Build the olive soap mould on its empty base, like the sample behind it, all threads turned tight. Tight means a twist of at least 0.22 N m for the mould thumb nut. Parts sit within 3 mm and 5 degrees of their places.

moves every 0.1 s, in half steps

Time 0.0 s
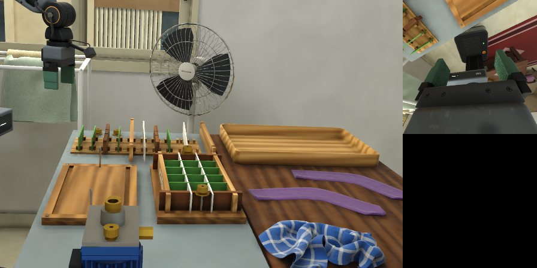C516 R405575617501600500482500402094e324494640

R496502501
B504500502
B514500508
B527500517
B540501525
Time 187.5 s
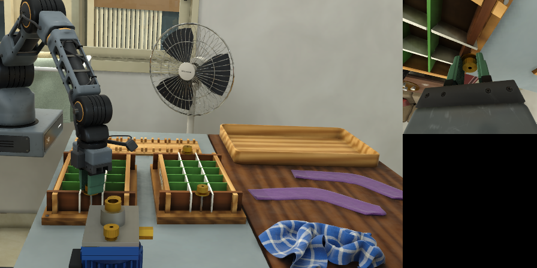C516 R443623542500600500558500419027e400524596

R498500500500606500500
R498498502500606500500
R498498502500606500500
R498498502498606500500
R498498502498606500500
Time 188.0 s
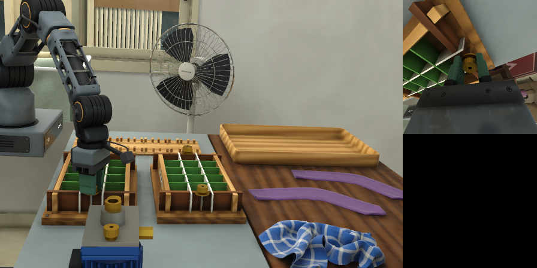C516 R443623542501600500473500404027e400524596

R497498504500606500500
R497498504500606500500
R497498504500606500500
R499498504500606500500
R499498504500604500500
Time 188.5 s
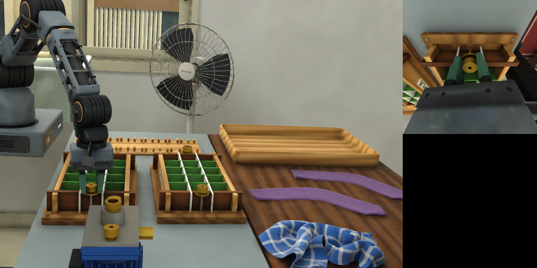C516 R443623541501600499402500480027e400524596

R499498504500604500500
R499498504500606500500
R499498504500606498500
R501498504500604498500
R501498504500606500500
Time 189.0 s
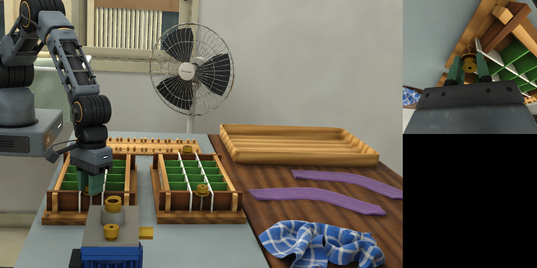C516 R443623541500600499429501570027e400524596

R501498504500606500500
R502498502500606498500
R502498502500606498500
R502498502500604500500
R502498502500602500510
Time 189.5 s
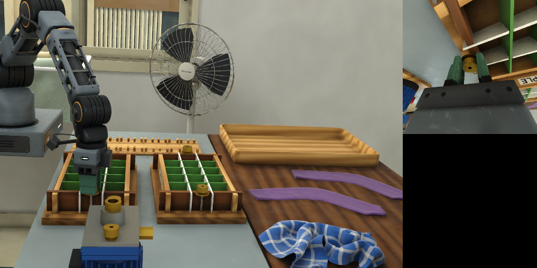C516 R443623542500600500519500598027e400524596

R502498502500584500508
R502498500500558500500
R502498500500510500500
R502498500500462500500
R500500500500424500500
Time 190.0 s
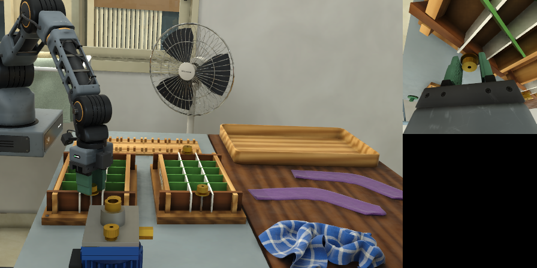C516 R443623542500600500552500585035e400524596

R500500500500402500500
R500500500500390500500
R500500500500388500500
R500500500500390500500
R500500500500388500500
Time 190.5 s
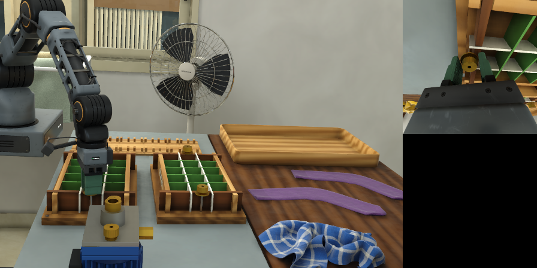C516 R443623542500600499462501592035e400524596

R500500500500388500500
R500500500500388500500
R500500500500390500500
R500498500500388500500
R500498500500390500500
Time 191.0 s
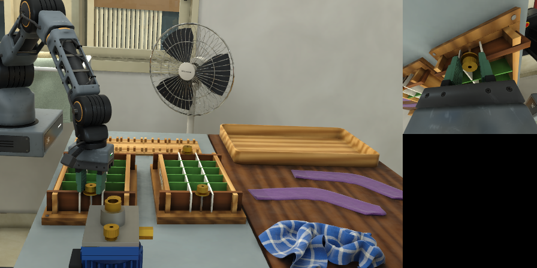C516 R443623542501600499401501513035e400524596

R500500500500390500500
R500500500500390502500
R500500500500390502500
R500500502500390500500
R500500500500390500500
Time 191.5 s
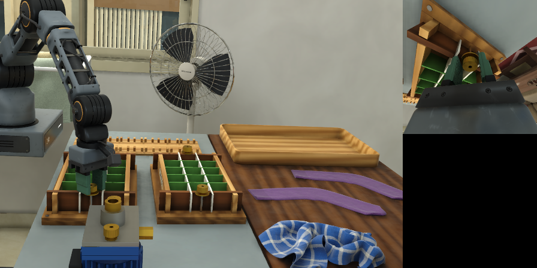C516 R443623542501600499438500421035e400524596

R500500500500390500500
R500500500500388500500
R500500500500388500500
R500500500500390502500
R500500500500390502500
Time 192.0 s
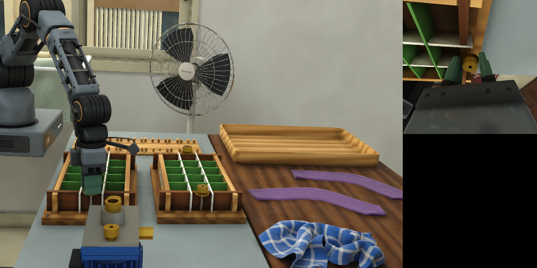C516 R443623542501600499545499411035e400524596

R500500500500388500500
R500500500500388500500
R500500500500388500500
R500500500500390500500
R500500500500394500485
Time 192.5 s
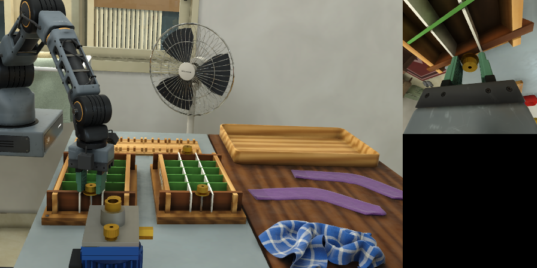C516 R443623542501600500600499495035e400524596

R500500500500412500500
R500500500500438500500
R500500500500466500500
hold
hold
